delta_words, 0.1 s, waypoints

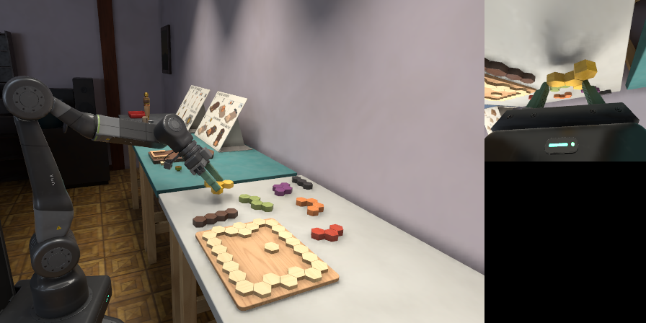R -66 363 942, 66 75 -3, 4 1 100, 66. Camera 1245, 1 29 96, 100 -3 0

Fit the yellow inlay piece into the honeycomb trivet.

R right 25 up 3 near 57 ccw 6 close 10
